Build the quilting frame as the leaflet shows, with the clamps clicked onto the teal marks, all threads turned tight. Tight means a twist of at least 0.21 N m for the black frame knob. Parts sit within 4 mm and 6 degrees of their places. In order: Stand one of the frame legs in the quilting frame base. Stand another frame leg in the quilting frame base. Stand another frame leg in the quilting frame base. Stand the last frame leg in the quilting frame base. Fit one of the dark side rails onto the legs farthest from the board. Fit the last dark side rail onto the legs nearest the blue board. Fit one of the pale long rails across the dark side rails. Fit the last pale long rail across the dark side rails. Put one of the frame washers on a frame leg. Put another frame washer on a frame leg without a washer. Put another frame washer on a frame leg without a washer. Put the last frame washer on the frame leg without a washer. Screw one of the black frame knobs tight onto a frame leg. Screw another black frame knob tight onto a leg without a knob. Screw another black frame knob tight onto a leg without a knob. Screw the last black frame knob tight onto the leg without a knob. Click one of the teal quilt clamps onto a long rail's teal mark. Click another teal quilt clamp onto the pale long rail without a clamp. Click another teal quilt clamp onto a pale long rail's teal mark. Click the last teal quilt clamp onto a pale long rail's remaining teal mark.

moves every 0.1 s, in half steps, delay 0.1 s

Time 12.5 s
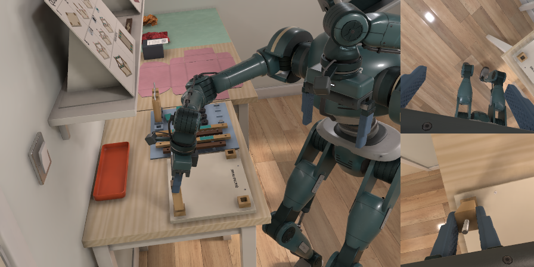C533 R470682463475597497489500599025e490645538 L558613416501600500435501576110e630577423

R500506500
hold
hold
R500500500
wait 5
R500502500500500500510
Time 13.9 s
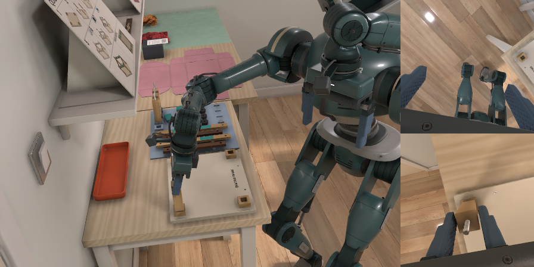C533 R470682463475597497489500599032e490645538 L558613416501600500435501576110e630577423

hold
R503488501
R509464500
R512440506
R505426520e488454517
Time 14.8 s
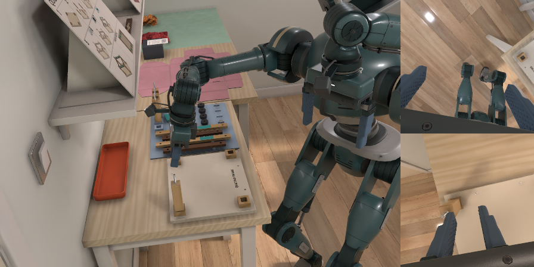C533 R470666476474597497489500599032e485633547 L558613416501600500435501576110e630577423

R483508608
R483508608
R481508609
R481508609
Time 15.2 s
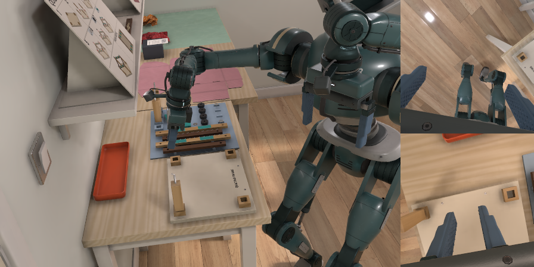C533 R465668503474597497489500599032e484634577 L558613416501600500435501576110e630578423

R480508607
R480508607e533494602
R483508608e540490598
R483506608500500500500e548488595
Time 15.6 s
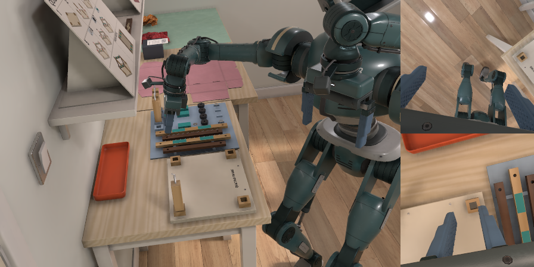C533 R461669524474597497489500599032e489634595 L558613416501600500435501576110e630577423

R483506608
R483506608
R482508606
R482506606
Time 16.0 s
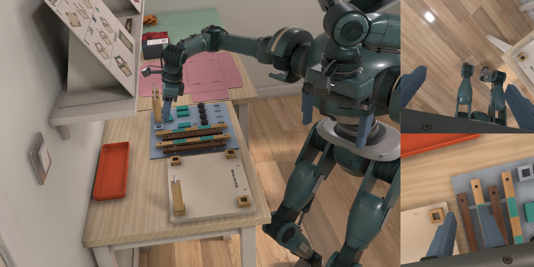C533 R457671548474597496489501599032e501631615 L558613416501600500435501576110e630577423

R481506609
R481506609
R483508608
R484508605
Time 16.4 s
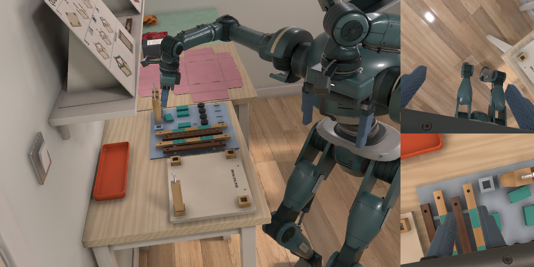C533 R452673574474597497489500599032e519625631 L558613416501600500435501576110e630577423

R486506595
R488504577
R493504550
R495502522
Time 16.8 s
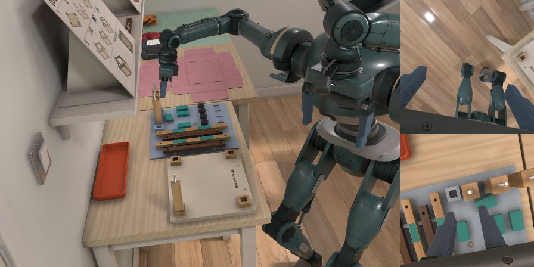C533 R450674591474597497489500599032e526623635 L558613416501600500435501576110e630577423

hold
hold
R485510496
R471524494
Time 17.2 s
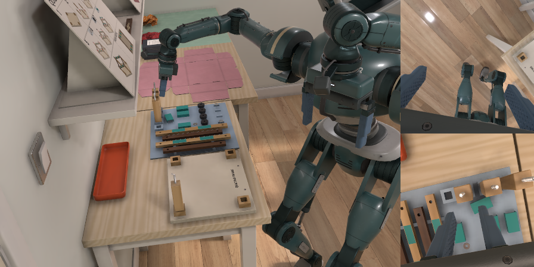C533 R449674592474597497489500599032e527623635 L558613416501600500435501576110e630577423

R469534495
R474536497
R481534498
R489530501
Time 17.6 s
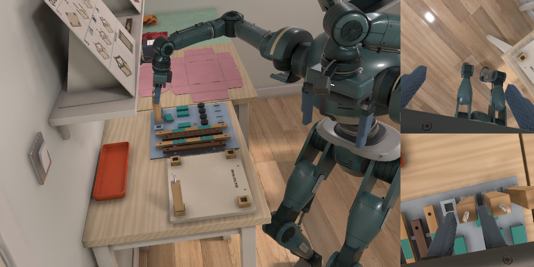C533 R443681591474597497489500599032e522624632 L558613416501600500435501576110e630577423

R496518500
hold
hold
R500498500499500498468
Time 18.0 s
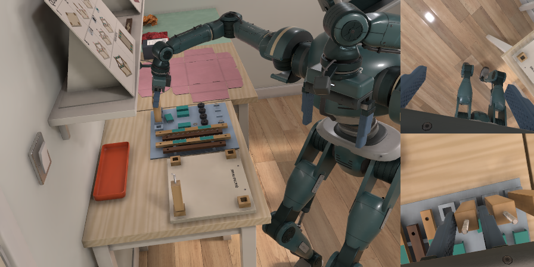C533 R442685591474597497489500599032e520624632 L558613416501600500435501576110e630577423

hold
hold
R500500500
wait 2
R500476500
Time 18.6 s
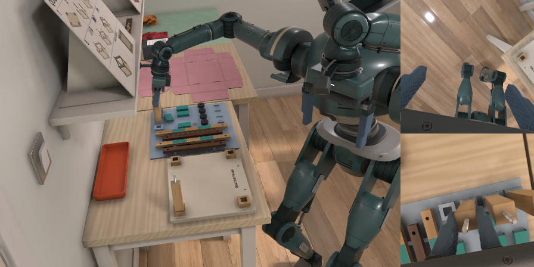C533 R442685591475597496489501599025e520625631 L558613416501600500435501576110e630577423

R503452496e504506503
R513448481
R523460460
R538478435
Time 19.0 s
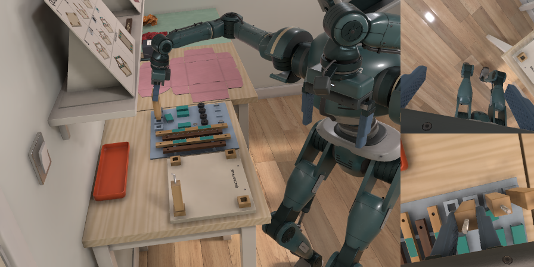C533 R444676588475597497489501599025e520625632 L558613416501600500435501576110e630577423

R549494417500500500500
R553500408
R554500405500500500500
R555502407
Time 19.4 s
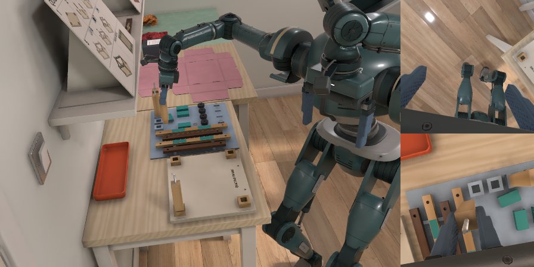C533 R455674570474597497489500599025e516626629 L558613416501600500435501576110e630577423

R555502407
R555502407
R555500407
R557500406
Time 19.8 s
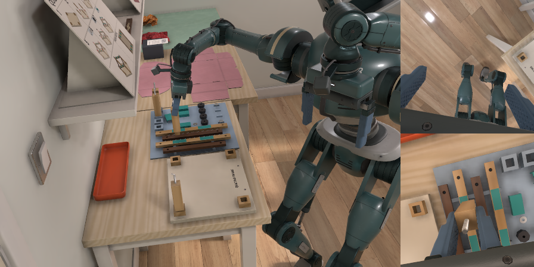C533 R466674552474597497489500599025e508629623 L558613416501600500435501576110e630577423

R557500406e440520431
R557502406e442514421
R555500407
R555500407
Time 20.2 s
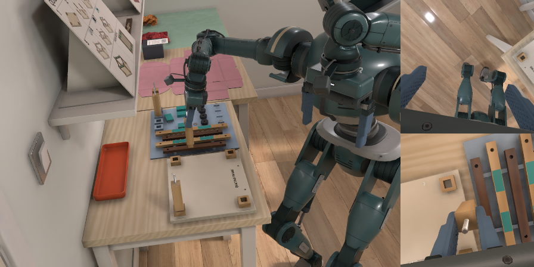C533 R479674531475597497489500599025e495633607 L558613416501600500435501576110e630577423

R555502407
R557502406e464510388
R557500406498500501500e473486389
R557498406e482462389
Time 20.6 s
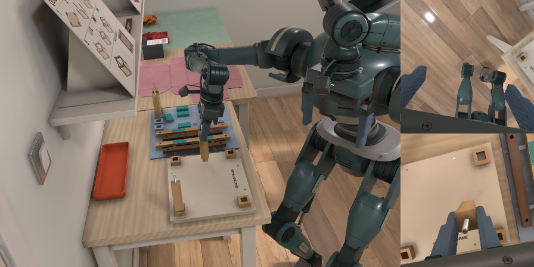C533 R493675508475597497489500599025e484636577 L558613416501600500435501576110e630578423

R557498406e491456389
R555500407e503470390
R555502407e511472393
R556502409e521468395
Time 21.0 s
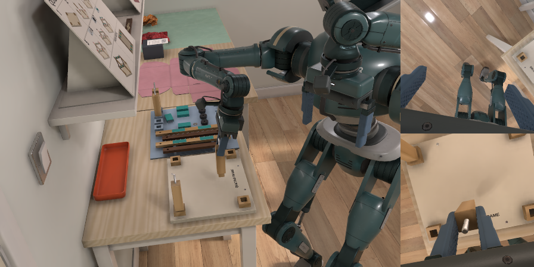C533 R504674490475597497489500599025e483629558 L558613416501600500435501576110e630577423

R553498412
R544498430
R531498450
R517500474
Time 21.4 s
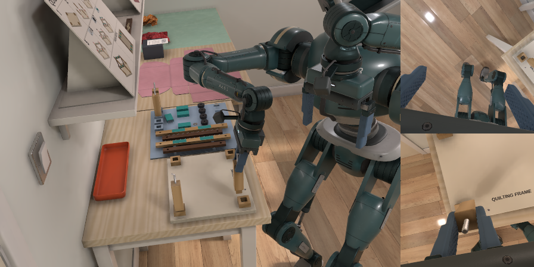C533 R516675470475597497489500599025e490625534 L558613416501600500435501576110e630577423

hold
hold
R498500501
hold
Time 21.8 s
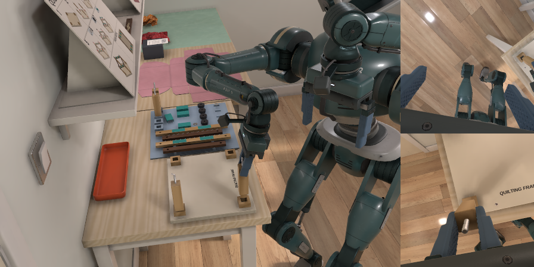C533 R517675469475597496489501599025e490625534 L558613416501600500435501576110e630577423

R500504500
R501510502
R501512502502498499500
R501510502
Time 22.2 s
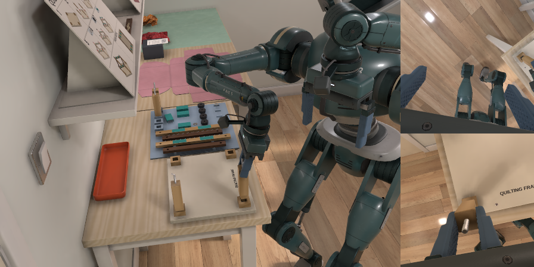C533 R517676469475597497489501599025e490626534 L558613416501600500435501576110e630577423

R500510500
R500512500
R500512500
R500510500
